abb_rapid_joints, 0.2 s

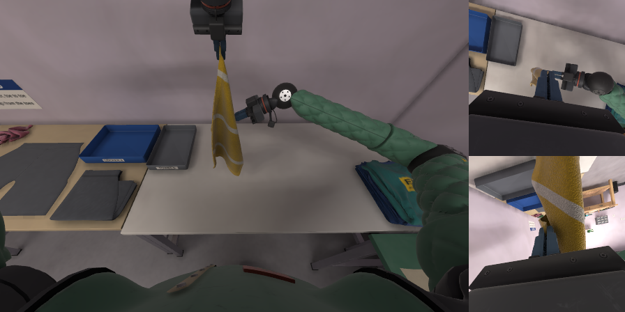R joints 63 47 -65 119 106 -46 146, 663 6 352, -1 89 -45, -100 -1 1, 3. L joints 124 36 -97 122 93 -85 85, 652 37 580, 46 1 -89, 0 -100 -1, 2. Torso joints 771. Base. Head 0 49. Camera 142 -1 727, 65 0 -76, 0 -100 0
T_ROB_R: MoveAbsJ [62.6,46.8,-64.9,119.2,106.0,-45.7,146.4], vmax, fine, tool0;
T_ROB_R: g_MoveTo 2.8;
T_ROB_L: MoveAbsJ [123.9,35.9,-96.7,121.6,92.5,-85.2,85.4], vmax, fine, tool0;
T_ROB_L: g_MoveTo 2.5;
Set_torso [771.0];
Set_base [0.0,0.0,0.0];
Set_head [0.0,48.7];

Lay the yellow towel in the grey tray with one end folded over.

T_ROB_R: MoveAbsJ [64.0,45.8,-64.6,116.8,107.3,-49.8,141.7], vmax, fine, tool0;
T_ROB_R: g_MoveTo 0.0;
T_ROB_L: MoveAbsJ [123.7,35.9,-96.7,121.6,91.9,-84.9,86.0], vmax, fine, tool0;
T_ROB_L: g_MoveTo 0.0;
Set_head [0.0,48.5];
